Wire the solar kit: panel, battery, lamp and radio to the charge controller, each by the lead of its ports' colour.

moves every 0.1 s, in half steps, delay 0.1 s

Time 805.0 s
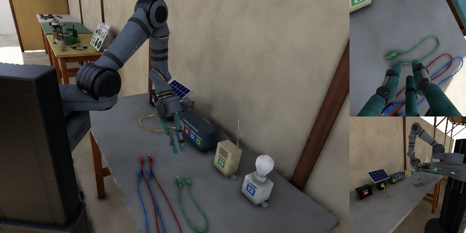C529 R515635432531580448549440437025e483519462

R466500452498538502500
R462500454498538502500
R460500459498538502500
R459498461498540502500
R457500467498538502500
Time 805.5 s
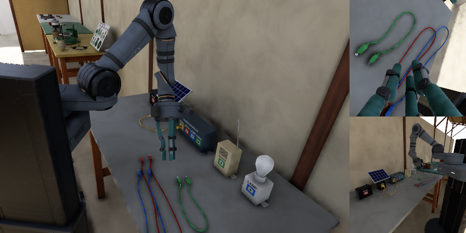C529 R506635421512579440528440425025e488519457

R456500471498538502500
R454500474498538502500
R455500478498540502500
R453500482498540502500
R454500488498538502500
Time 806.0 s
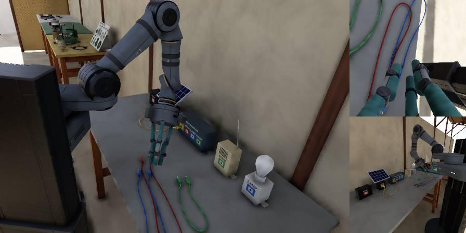C529 R494635413489579439501439421025e493519452

R455500492498538502500
R457500495498538502500
R458500499500538502500
R460498503500538502500
R461498507498540502500
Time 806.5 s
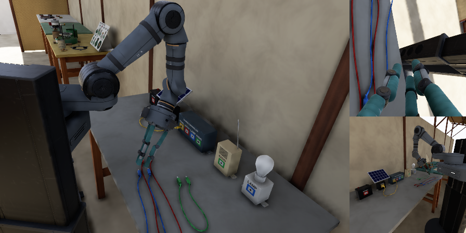C529 R481635412465578448471438427025e496520446

R461500511498538502500
R464502515500538502500
R466500516500540502500
R468500518498540502500
R473502522498538502500
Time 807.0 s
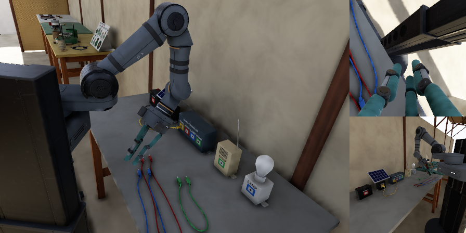C529 R471635415447577463448437443025e500520440

R475502525498538502500
R477502527500538502500
R481504527500538502500
R485506528498538500500
R490508532498540500500
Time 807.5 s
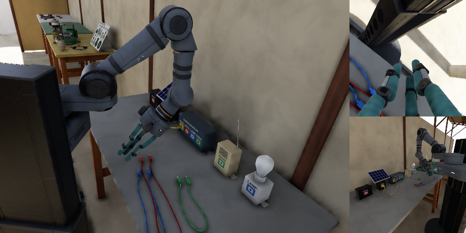C529 R465635422436575483433435465025e503522434

R492510533498538502500
R496510533500538502500
R500510532500538500500
R502512532498540500500
R504512530498536500500
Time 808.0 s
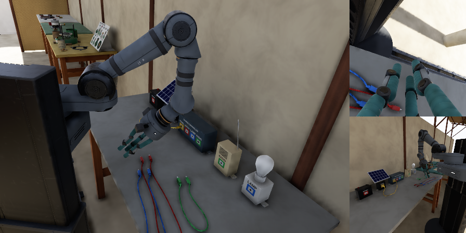C529 R463638431433574506425434492025e506525428

R507506519500522500500
hold
R500500500500502500500
hold
R500500502500502500500
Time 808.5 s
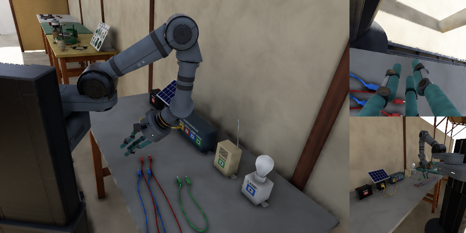C529 R464639435435574514425434503025e507526424

R506504513500516500500
R511510525498530502500
R516514528498536502500
R522516529498538500500
R524518527496538501500
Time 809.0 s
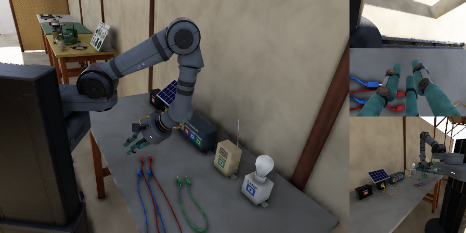C529 R466641439437574525428433517025e509528421

R525520525496540501500
R529524522498540500500
R533526520498538500500
R535528518498538500500
R536534516496538501500
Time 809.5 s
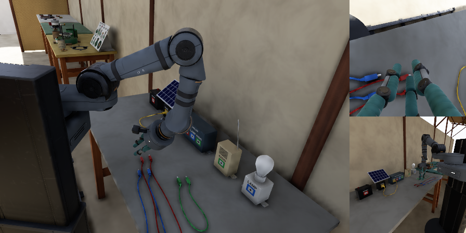C529 R475648446450574545442433546025e512534414

R540536511496538501500e515534472
R539536507496540501500
R543536503498540500500
R540534501498536500500
R530526500498528500500
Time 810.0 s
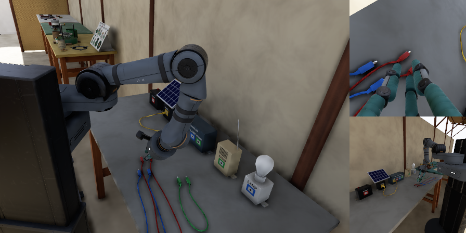C529 R486658449468575558463434565025e515543406

R520516499498518500500
R512508498
hold
hold
hold
hold
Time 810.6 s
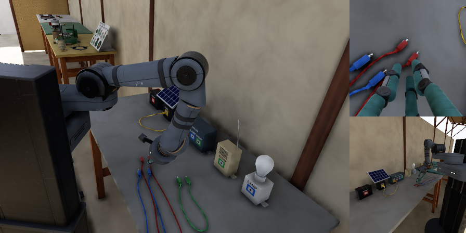C529 R489661449474575561471434569025e515547402

R491508521500506500500
R485518540500510500500
R486522534
R494520515
R498514502
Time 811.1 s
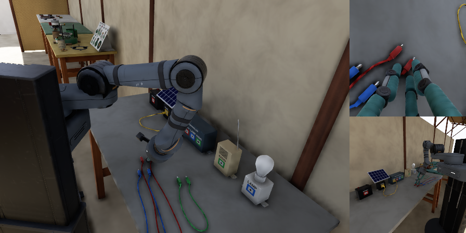C529 R487664455477575562474434571025e515551406

R500510502
hold
R498504502498500500500
hold
hold
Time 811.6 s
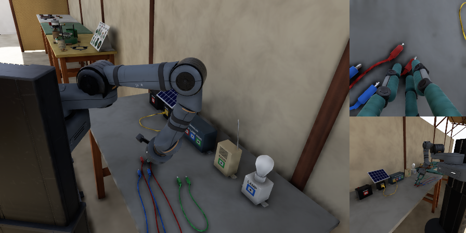C529 R487666455478576562474435571024e515553407

R499506504500498500500
R501508504500496500476
hold
R501510506
hold
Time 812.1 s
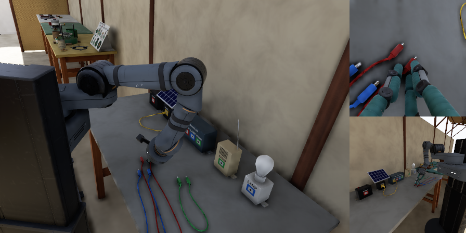C529 R488666455478576561472435571016e515553407

hold
hold
R496502502
hold
R498500502500500502500
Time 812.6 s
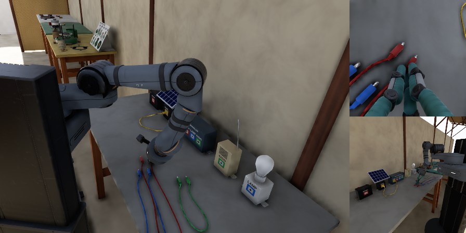C529 R488667455477576561472435570008e515553408

R498488502498504502500
R500472502496512501500
R504466503492522499500
R509466505490530499500e482456504
R513470506490532501500e481460509
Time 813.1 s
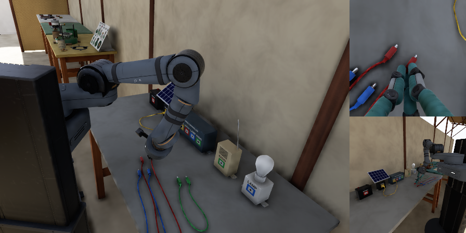C529 R488661456484578560481438576007e513547408

R519472508492534501500e469464510
R522476511494536501500e461468513
R522478515494536499500e459466523
R526482515494536499500e457474530
R528484517496536499500e458474534
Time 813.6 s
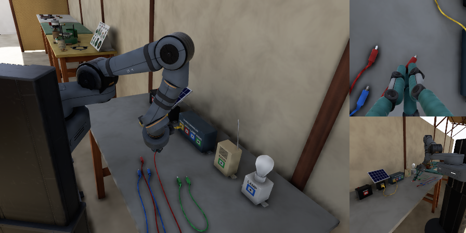C529 R494654459504583556508444582007e504537412

R530488516498536498500e464482533
R530492516498536498500e468490536
R532492516499536496500
R532494516499536496500
R531496518499536496500e460496550
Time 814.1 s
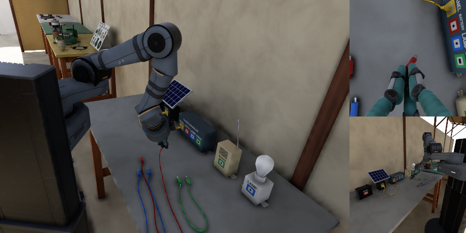C529 R502651463523583550534444576007e495532421

R533496518501536496500
R531496518503536496500
R532496516503534496500
R532496516505534493500
R532496516505536493500
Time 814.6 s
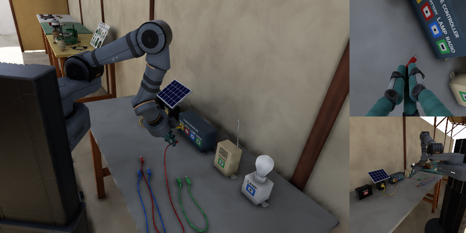C529 R511650467542581542555441559007e489532434

R530496516507536493500
R528496517507532493500
R526496515505522495500
R524496515504512498500
R515498510502504498500
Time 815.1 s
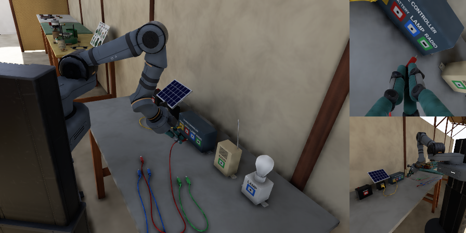C529 R518649472556576534565435539007e486535446

hold
hold
R498500500500500500500
hold
B501500500
B504502500
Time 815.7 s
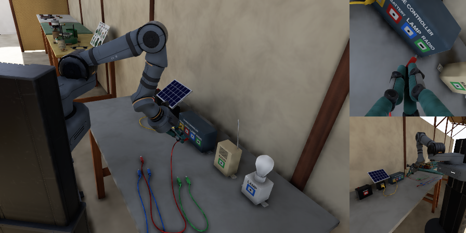C529 R520649472557575533565434538007e486535448

R500500500 B509507500
B516512500
B524517500
B531521499
B537525499
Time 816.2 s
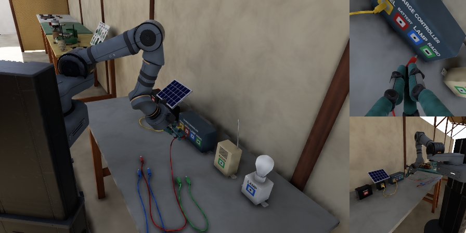C529 R516649479557575534565434538007e482535454

B541529499
B545533500
B549535500
B553537499
B556539499
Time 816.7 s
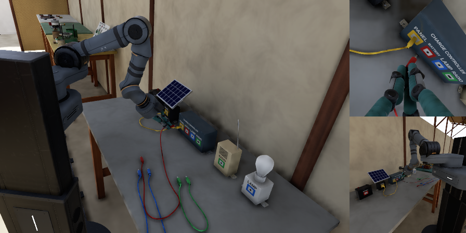C529 R502649503557575533565434538007e468535478

B557540499
B558541499
B558542499
B557541500
B555539500
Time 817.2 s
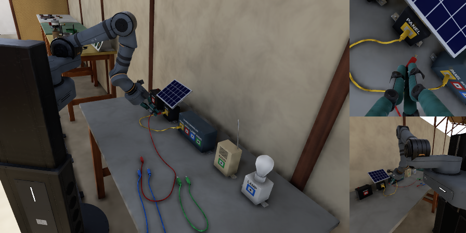C529 R483649535557575533565434538007e449535511

B553538499
B549535499
B545532499
B540529499
B536525500
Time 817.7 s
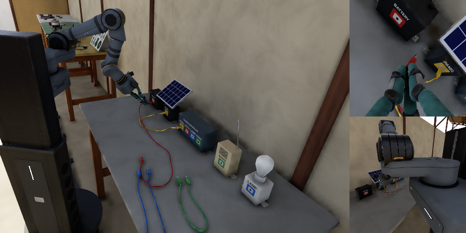C529 R465649565557575533565434538007e432535540

B530521500
B523517500
B516512500
B510507500
hold
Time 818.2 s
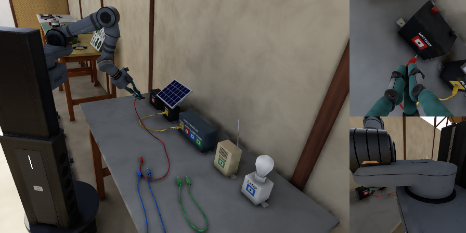C529 R456649580557575532565434538007e423535556

hold
hold
hold
hold
hold
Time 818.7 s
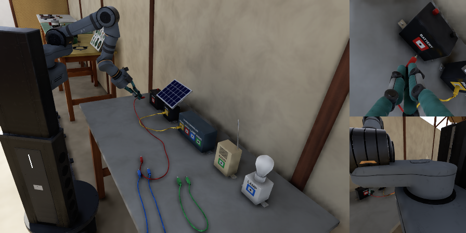C529 R456649581557575533565434537007e422535556

hold
R507510505500502500500
R515520510500504500500e494518517
R524530517500506500500e495528527
R531532520500506500500
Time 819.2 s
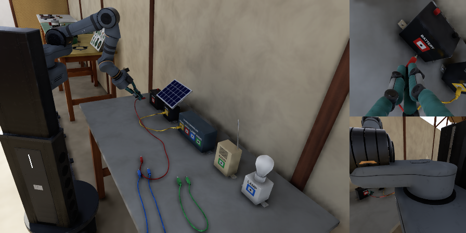C529 R458651582557575532566434537007e422537558

R529522519500506500500
R520510514500504500500
R509502507
hold
hold
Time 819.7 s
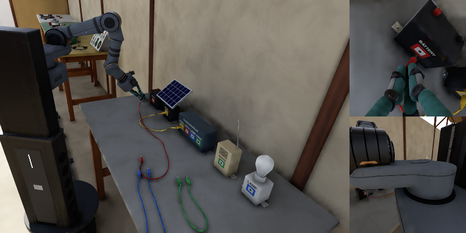C529 R464656586559575530567434534007e423542564

R506500501
R512500502498502502500
R513500504
R511500505
R511500507
